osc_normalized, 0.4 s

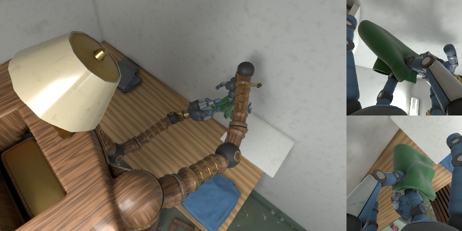R 860 -48 1390, 11 1 -99, -99 -13 -11, 5, tips 0 -14 179, 116 0 177, -2 11 184, -115 0 178. L 804 3 1309, 87 -44 24, 38 89 25, 6, tips 0 13 180, 123 0 174, 0 -13 181, -116 0 177. Base. Camera 62 -377 2520, 35 35 -87, 78 -63 6

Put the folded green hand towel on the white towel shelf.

[-0.014, 0.187, 0.000, -0.002, 0.002, 0.063, 1.00, 0.000, 0.000, 0.000, 0.000, 0.000, 0.000, 0.000, 0.000, 0.000, 0.000, 0.000, 0.000, -0.030, 0.173, -0.003, 0.002, 0.004, 0.063, 1.00, 0.000, 0.000, 0.000, -0.044, 0.000, 0.023, 0.000, 0.000, 0.000, 0.000, 0.000, 0.000, 0.032, 0.005, -0.053]
